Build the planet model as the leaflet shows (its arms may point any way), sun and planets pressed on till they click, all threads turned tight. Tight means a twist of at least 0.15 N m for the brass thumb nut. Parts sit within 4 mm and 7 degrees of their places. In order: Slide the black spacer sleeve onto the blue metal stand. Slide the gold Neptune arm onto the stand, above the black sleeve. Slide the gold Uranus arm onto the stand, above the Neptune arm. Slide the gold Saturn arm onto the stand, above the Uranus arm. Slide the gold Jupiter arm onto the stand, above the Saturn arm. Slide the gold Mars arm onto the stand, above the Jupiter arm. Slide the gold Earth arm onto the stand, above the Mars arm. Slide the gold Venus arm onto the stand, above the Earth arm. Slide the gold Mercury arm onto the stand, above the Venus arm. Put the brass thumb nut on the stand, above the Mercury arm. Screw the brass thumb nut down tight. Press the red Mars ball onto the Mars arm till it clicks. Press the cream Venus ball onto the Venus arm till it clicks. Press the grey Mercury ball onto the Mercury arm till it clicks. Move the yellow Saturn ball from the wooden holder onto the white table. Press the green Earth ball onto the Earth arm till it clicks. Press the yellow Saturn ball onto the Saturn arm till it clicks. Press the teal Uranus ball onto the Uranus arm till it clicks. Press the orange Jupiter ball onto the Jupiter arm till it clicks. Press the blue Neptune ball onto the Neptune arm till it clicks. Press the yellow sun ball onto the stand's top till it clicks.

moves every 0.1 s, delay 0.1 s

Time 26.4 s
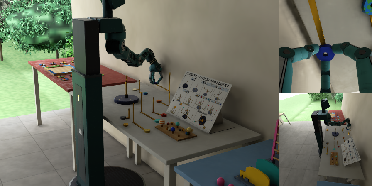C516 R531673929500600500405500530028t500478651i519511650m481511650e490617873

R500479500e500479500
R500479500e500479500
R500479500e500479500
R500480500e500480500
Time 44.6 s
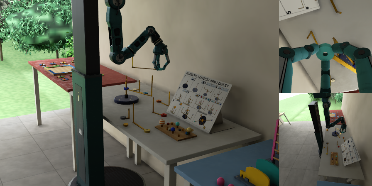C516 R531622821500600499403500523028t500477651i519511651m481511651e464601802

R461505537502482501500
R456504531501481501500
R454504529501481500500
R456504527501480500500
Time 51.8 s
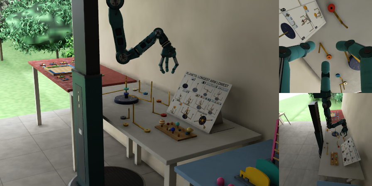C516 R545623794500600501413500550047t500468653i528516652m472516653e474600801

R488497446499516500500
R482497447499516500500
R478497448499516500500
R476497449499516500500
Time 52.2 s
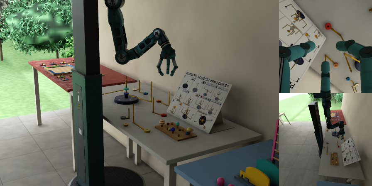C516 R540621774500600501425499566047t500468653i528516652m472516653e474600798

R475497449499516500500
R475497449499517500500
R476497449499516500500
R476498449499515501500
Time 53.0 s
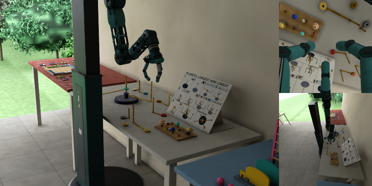C516 R518620729500600500464500593047t500468653i528516652m472516653e475599786

R486543471499506500500
R490550480499503500500
R494554487499502500500
R496556490
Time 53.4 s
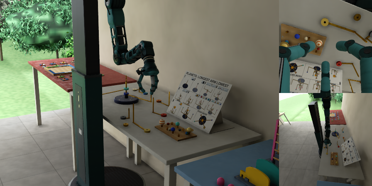C516 R512639718500600501471499596047t500468653i528516652m472516653e471599787

R497556493499500500500
R497557496499499500500
R498555498
R499550499499499499500
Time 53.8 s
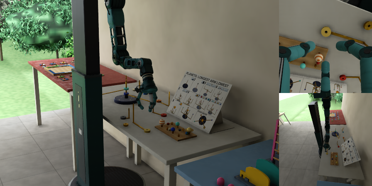C516 R511662715500600501471499596047t500468653i528516652m472516653e471599787

R500541499499499499500
R500530500
R500518500
R500508501
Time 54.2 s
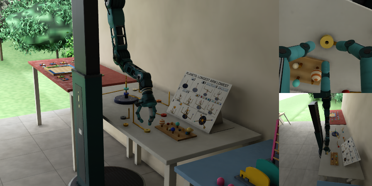C516 R511678714500600500470500595047t500468653i528516652m472516653e472599784

hold
hold
hold
R499507501
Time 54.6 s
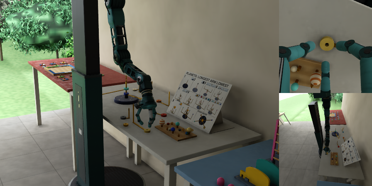C516 R511679715500600500470500595047t500468653i528516652m472516653e472599784

R498514502
R498518502
R499517501500501501500
R499514500
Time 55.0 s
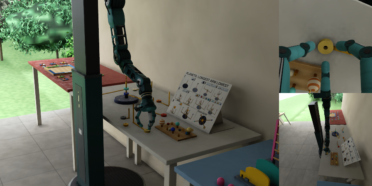C516 R510685715500600500470500595047t500468653i528516652m472516653e474598782

R500512500500500500500
hold
R500502500
Rt500499500
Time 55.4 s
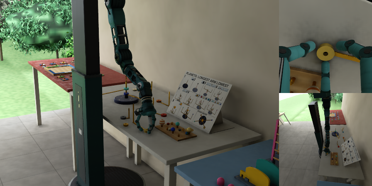C516 R510689715500600500470500596047t500468653i528516652m473516652e475598780

Rm499500500
Rt500503500i498499500m502499500
Rt500505500i494496500m507496500
Ri491495500m508495500
Rt500506500i496498500m504498500
Rt500505500i496498500m504498500
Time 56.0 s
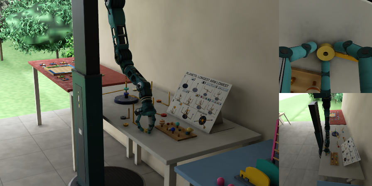C516 R510689715500600500471500596038t500472653i523513652m477513652e475598780

Rt500503500i499500500m501500500
Rt500511495i485491493m515491493
Rt500521489i472484483m528484483
R500499500t500525486i468481478m532481478
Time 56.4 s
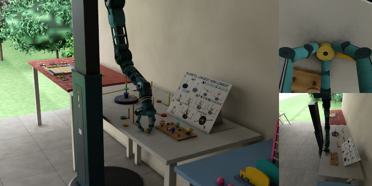C516 R510689715500600500471500596030t500477652i520512652m480512652e475598780

R500491499t500523487i470483479m531482479
R500480499t500523488i470483480m530483480
R500468500500501500500i470483479m531482479
R501458502500502500500t500524487i468482478m532482478
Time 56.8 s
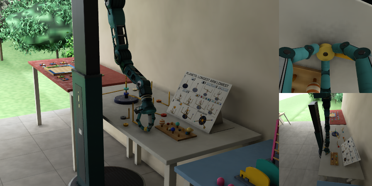C516 R510683715500600500471500596028t500478651i519511651m480511651e472599784

R503451504500503500500
R504448508500503500500
R507448514
R510451519501501501500
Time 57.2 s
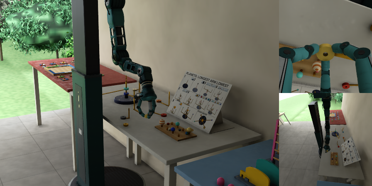C516 R511662718501600499475501597028t500478651i519511651m481511651e469600790

R515459528501499501500
R519467537501497500500
R521478544501494500500
R523486547501492500500
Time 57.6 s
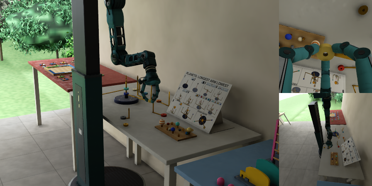C516 R517647728500600499473501596028t500478651i519511651m481511651e468601794

R524491549501491501500
R525492549501490500500
R525493550501490500500
R525492550501489500500
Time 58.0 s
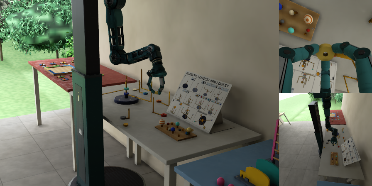C516 R527641749500600499461501592028t500478651i519511651m481511651e466601799

R525492549501488500500
R525492549501488500500
R524492550501488500500
R522491550501487500500
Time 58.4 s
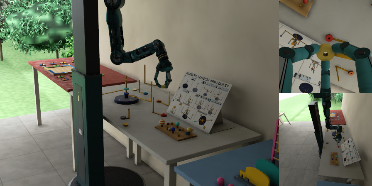C516 R539638772500600499444501583028t500478651i519511651m481511651e469601800

R517491552501485500500
R511491553501484500500
R500490554501483500500
R490489553501482500500
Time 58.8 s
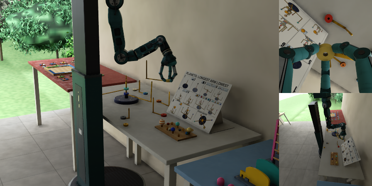C516 R545634794500600499428500569028t500478651i519511651m481511651e471601802

R479490549501482500500
R471490544501482500500
R464491540501482500500
R460492536501482500500
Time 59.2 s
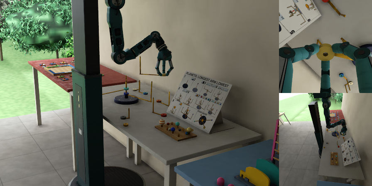C516 R537630812500600499414501550028t500478651i519511651m481511651e466601802

R457492533501482501500
R457492532501481501500
R459493531501479501500
R461493529500479501500
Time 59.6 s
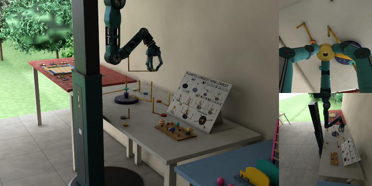C516 R520626827501600499403501525028t500478651i519511651m481511651e457601797

R463493527500479501500
R464494526501479501500
R466494525501479501500t500523488i468482477m532482477
R467494525501479501500
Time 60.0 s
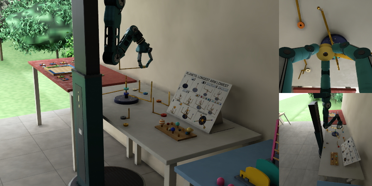C516 R502622840501600499400501491028t500478651i519511651m481511651e457600791

R467495525501479501500
R467496526500479501500
R466501526500479501500
R467508525500480501500i467482476m533481476
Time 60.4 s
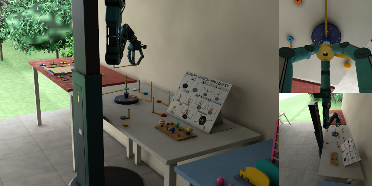C516 R490620850501600500407501464028t500478651i519511651m481511651e460601791

R471519522501483501500
R478527517501487501500
R487527510500493501500
R494522504500497501500
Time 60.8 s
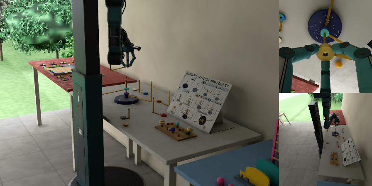C516 R477629859501600499419500441028t500478651i519511651m481511651e462600790

R499513501
hold
hold
hold
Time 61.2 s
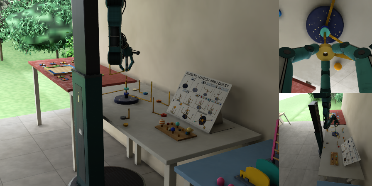C516 R477633860500600499420500440028t500478651i519511651m481511651e462600789

R500510501501500500500
R500521501
R500528500
R500531500
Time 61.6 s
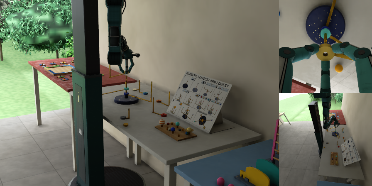C516 R477641860500600500420500440028t500478651i519511651m481511651e462600786

R500532500
R500532500
R500531500
R500531499
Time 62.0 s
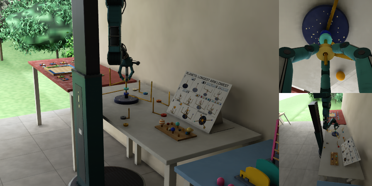C516 R476655860500600500420500440028t500478651i519511651m481511651e462599784

R500527500
R500522500
R501518500
R501514500
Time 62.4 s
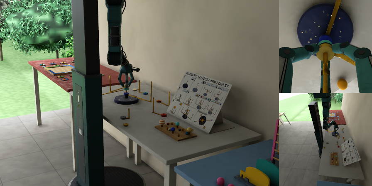C516 R476665860500600500420500440028t500478651i519511651m481511651e462599784

R500508500
hold
hold
hold
hold
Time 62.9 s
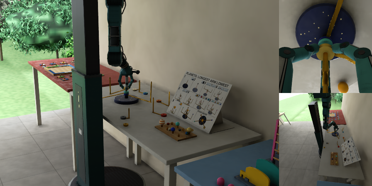C516 R476667860500600500420500440028t500478651i519511651m481511651e462599784

Rt500512495i482490490m518490490
Rt500501500i499500500m501500500
Rt500499500i501500500m499500500
Rt500499500i501501500m499501500
Rt500498499i501501499m499501499
Rt500498499i501501499m499501499
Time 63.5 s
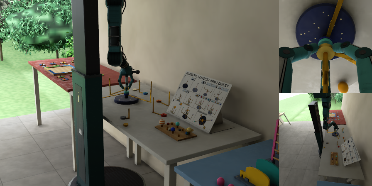C516 R476667860500600500420500440033t500475652i522512652m478513652e462599784

Rt500493500i506503500m494503500
Rt500494501
Ri505503501
Rt500498501m498501501
